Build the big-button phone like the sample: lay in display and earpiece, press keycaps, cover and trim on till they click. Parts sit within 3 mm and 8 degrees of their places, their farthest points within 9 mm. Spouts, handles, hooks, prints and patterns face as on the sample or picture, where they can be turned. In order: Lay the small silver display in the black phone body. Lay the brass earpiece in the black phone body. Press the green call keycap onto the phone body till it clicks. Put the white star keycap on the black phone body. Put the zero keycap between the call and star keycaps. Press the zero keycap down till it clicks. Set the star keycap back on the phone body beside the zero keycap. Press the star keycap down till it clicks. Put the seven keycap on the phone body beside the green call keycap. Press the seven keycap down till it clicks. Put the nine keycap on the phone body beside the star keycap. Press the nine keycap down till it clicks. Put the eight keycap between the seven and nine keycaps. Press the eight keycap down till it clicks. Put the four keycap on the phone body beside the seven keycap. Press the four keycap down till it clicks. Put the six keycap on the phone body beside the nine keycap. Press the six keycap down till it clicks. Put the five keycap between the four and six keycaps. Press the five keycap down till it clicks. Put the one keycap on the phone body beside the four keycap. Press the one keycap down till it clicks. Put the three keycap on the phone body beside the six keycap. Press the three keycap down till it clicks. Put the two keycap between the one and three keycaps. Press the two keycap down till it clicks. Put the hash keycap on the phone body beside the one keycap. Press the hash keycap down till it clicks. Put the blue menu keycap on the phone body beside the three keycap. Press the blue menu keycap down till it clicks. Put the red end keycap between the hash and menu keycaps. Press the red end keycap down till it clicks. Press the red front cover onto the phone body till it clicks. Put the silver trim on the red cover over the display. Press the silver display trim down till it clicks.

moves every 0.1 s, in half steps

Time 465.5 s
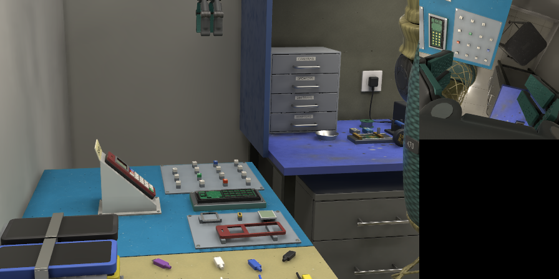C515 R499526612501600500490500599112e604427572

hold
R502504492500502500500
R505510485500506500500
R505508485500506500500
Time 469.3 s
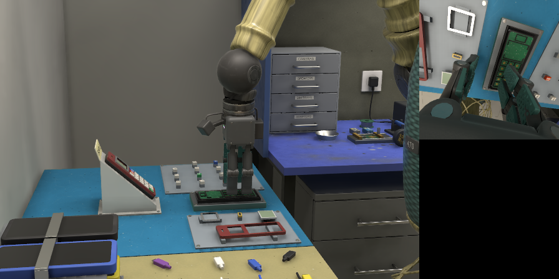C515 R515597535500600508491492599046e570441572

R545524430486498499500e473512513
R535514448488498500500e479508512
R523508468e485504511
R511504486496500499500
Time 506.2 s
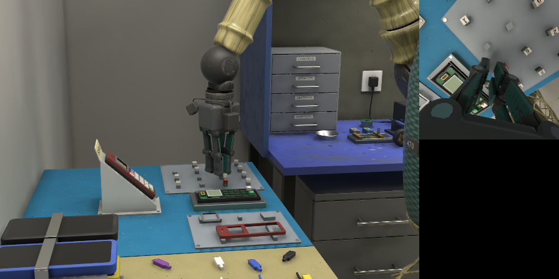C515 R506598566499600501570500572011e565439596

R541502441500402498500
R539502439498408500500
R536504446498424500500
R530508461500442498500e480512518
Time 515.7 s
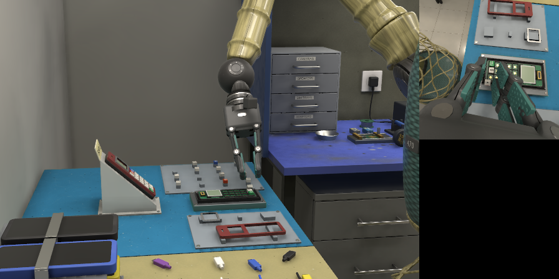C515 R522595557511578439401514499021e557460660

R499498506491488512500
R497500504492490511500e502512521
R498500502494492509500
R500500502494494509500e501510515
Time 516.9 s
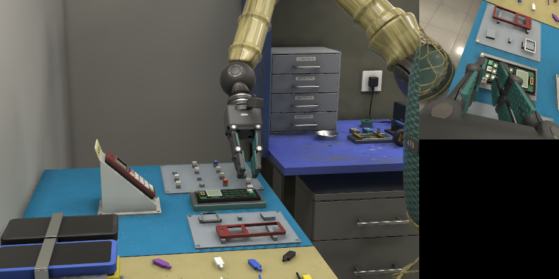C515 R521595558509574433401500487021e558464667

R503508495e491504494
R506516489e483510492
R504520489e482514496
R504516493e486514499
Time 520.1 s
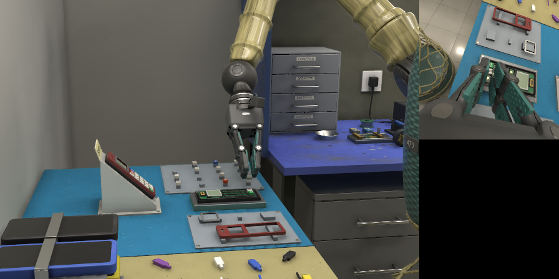C515 R522595557508574434401500488011e558463666

R501502496504508501500e501492494
R501502496506508501500e501494494
R498502498508510502500
R499500496508514500500e506482481
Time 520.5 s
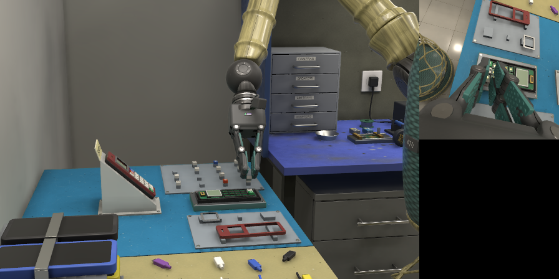C515 R521595557503578437400500495011e558461664

R501502494508516500500
R501504496510518500500e507476467
R499504496512520500500
R499502496512520500500e509466449
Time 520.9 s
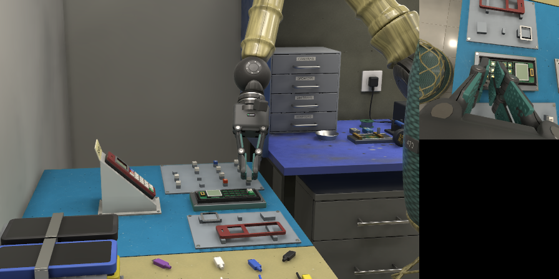C515 R521596556494582444400500510011e560455656

R499502496513522499500
R498502498511524496500e511462435
R497502495513524497500
R499502496513522499500
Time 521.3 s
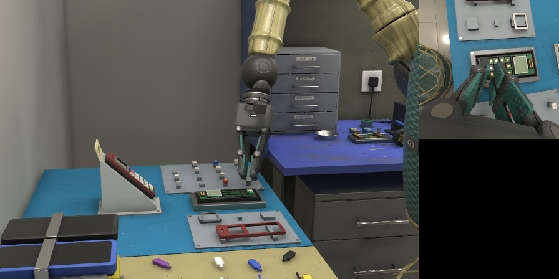C515 R521596555487587453404500527011e562447642

R499504496511524498500e515468426
R498504498511526496500
R498502500511526494500
R498502498511526494500e521472417
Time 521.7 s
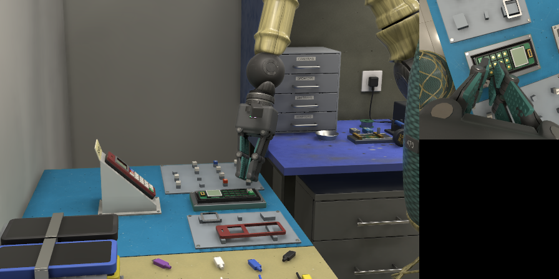C515 R520597555482591464411500545011e566440624

R496502497511526494500
R496502499511528494500e524480413
R496504497512532492500
R497504495512532492500e521490419
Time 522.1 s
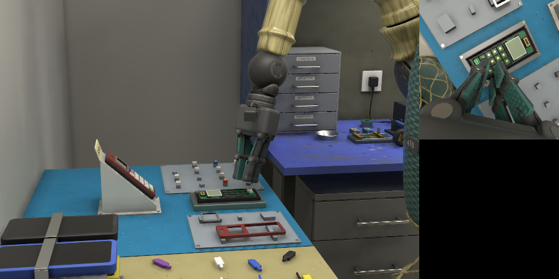C515 R520598555480595477423500564011e571435605

R496502497510532490500
R496502499510532490500
R496502499508532489500e509500449
R495502497508532489500e500502469
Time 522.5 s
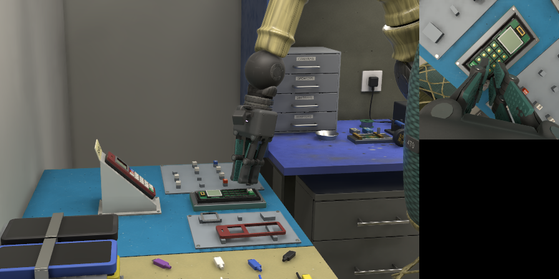C515 R519598554484598488441500581011e574434592

R494502499508532489500e494504480
R496502501506530489500
R494500499504528489500e488508498
R495502497504528489500e482510507
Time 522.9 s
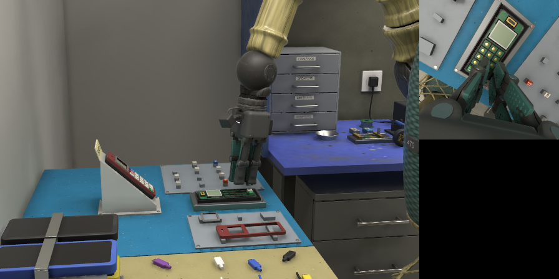C515 R518599554490599496461500592011e572436589

R494502499504526491500e479510512
R496502499504524491500e478508516
R496500497504522493500e480510518
R496500497502518492500
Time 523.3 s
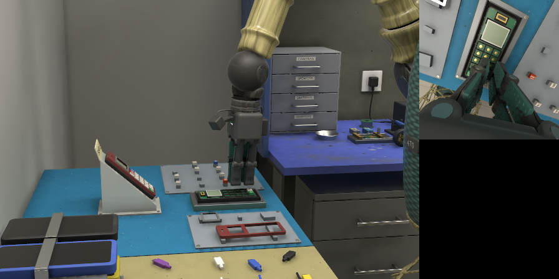C515 R517599554496600500478499598011e567438592

R496500497501514494500e482508517
R496500499501512496500
R498500500501510496500e489506512
hold
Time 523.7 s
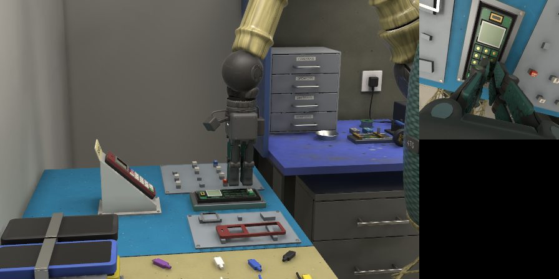C515 R516599554500600501486499599011e564439595

hold
hold
R500500498
R500506498500502500500
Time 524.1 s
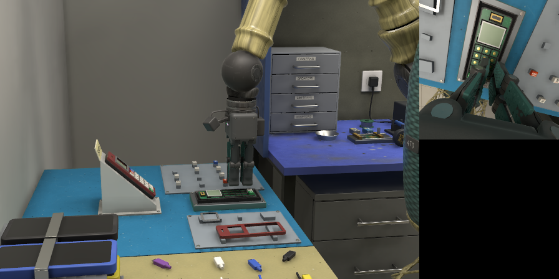C515 R516599553500600501486499599011e564439595

R500512498
R500510500
R502508500
R502504500
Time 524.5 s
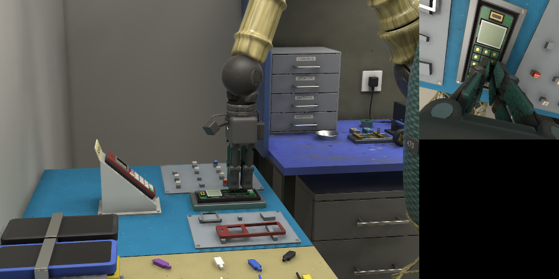C515 R516602553500600501487499599011e563440594

hold
hold
R500500500500500500505
hold
hold
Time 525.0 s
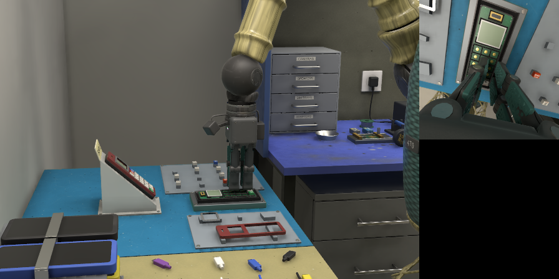C515 R516601554500600501487499599016e563440594

hold
R500498498
R502494498
R502494500500500500484
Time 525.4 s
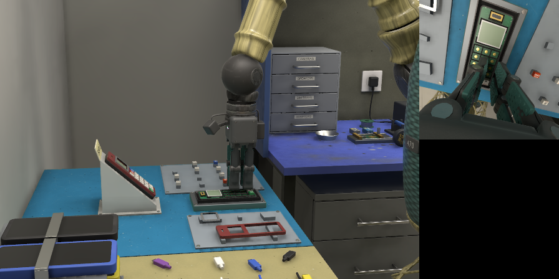C515 R516601553500600501487499599016e563440594

R502496500
hold
hold
R500502500
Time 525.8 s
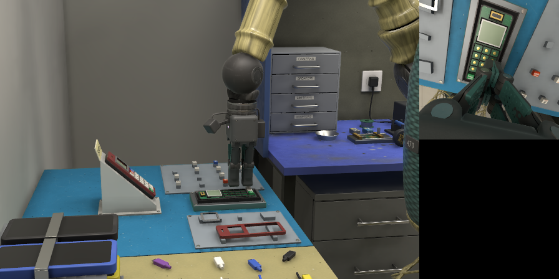C515 R516600553500600501487499599000e564440594

R502506500
R502510500
R502512500
R500516500
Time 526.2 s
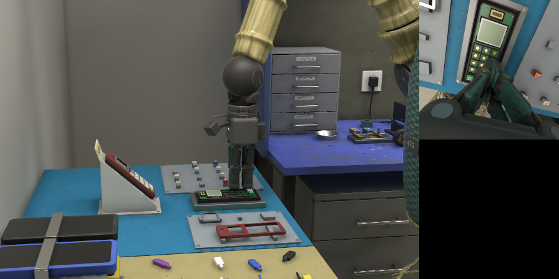C515 R517602554500600501487499599000e563440594

R500530500
R500534500
hold
hold
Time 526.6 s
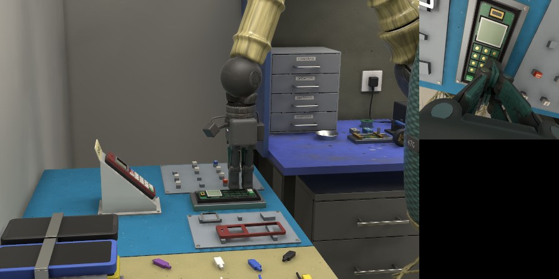C515 R516602554502600501487499599000e561441594

R502516500
R500498500
R500490500
R498484502500500502515
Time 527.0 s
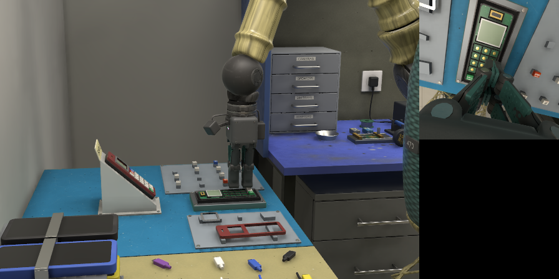C515 R516601554500600501487499599000e563440594

R483482513
R464486527500500502500e491500535
R443492539e481508543
R433496547500500502500e475514544
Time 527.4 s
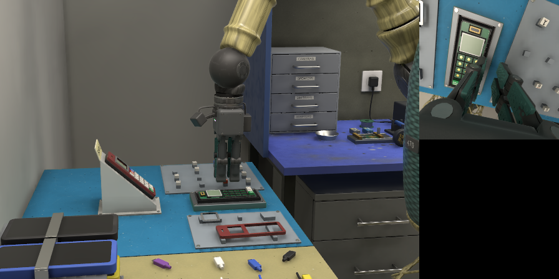C515 R507598561499600500487500599021e562441601

R429498549e472518545
R428500550502500502500e473518543
R428500550501500504500e473520539
R428500550e475520540
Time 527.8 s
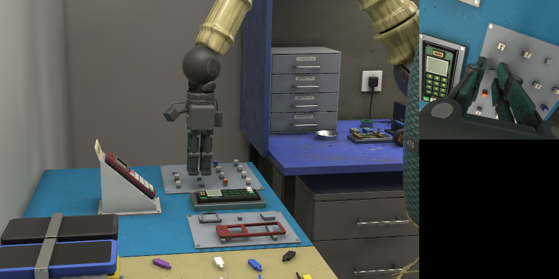C515 R491598572497600500487500599021e556445611

R428500552e474522537
R430502551499500504500
R440504541
R455508531
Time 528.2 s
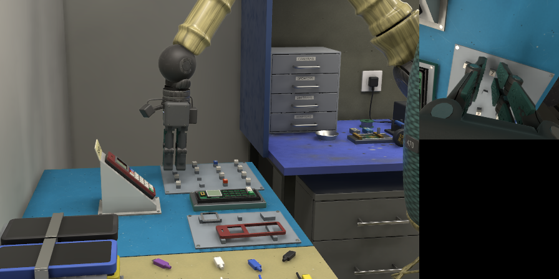C515 R478599582496600499487500599021e550450620

R472510519502500502500
R486510509
hold
R500502500500500502500
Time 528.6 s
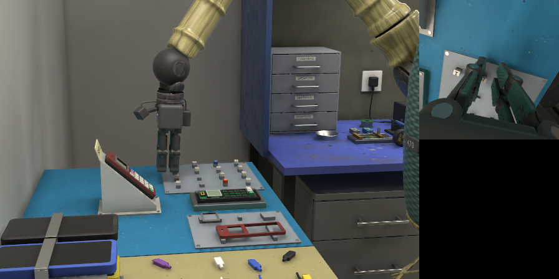C515 R475601584495600500487500599021e548452621

hold
hold
R503510495
R504518491
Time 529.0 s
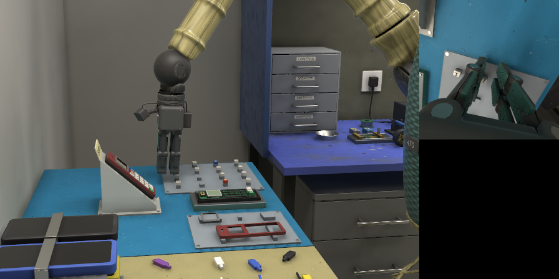C515 R475602584495600499487500599021e548453621

R501518494
R500512498
hold
hold
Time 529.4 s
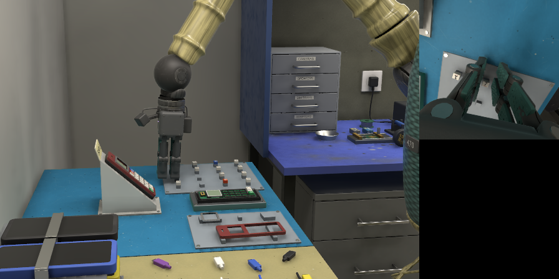C515 R475604583495600500487500599021e546454619

R500500500500500500485
R500500500
hold
hold
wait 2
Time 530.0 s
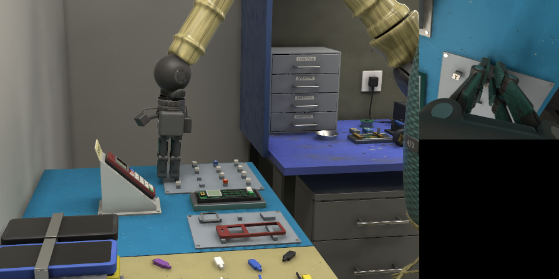C515 R475604583495600499487500599011e546454619

R500492500
R503482496
R515472487
R528468473
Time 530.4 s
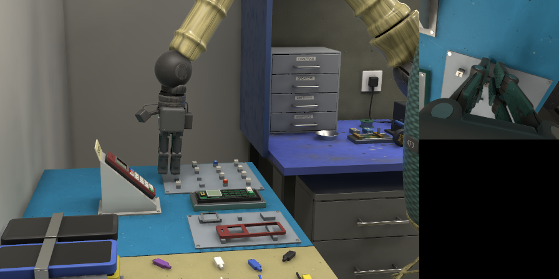C515 R476601582495600499487500599011e548452619

R546476454
R562488439e529474457
R569496435e527476450
R571498435e527478450
